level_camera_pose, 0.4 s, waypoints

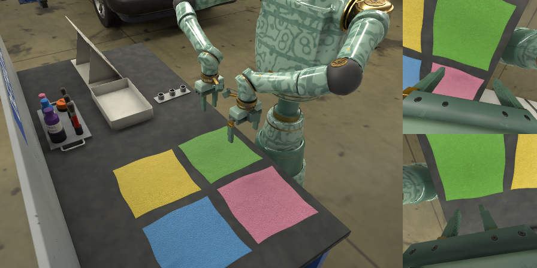R 35 721 1024, 0 100 -1, -81 0 -59, 42. L 156 722 857, 1 100 0, 80 -1 59, 110. Base. Camera 885, 0 65 76, 100 0 0
R509680506500600499419500441042 L539680464501600500580499559110 B500500500

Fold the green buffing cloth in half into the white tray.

R508680506 L539681465 B514526469
